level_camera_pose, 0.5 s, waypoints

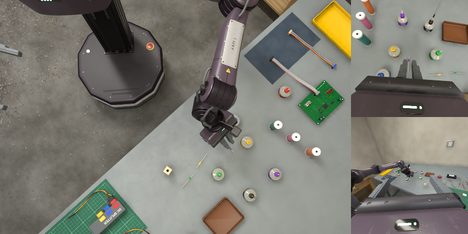R -363 585 172, 96 15 -22, -23 8 -97, 110. L 177 929 57, 45 79 -43, -69 0 -72, 12. Camera 994, 0 99 15, 100 0 0
R409646293596515478477508403110 L544732264545579457431500428012

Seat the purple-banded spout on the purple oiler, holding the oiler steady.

L547737262545579457430500428012
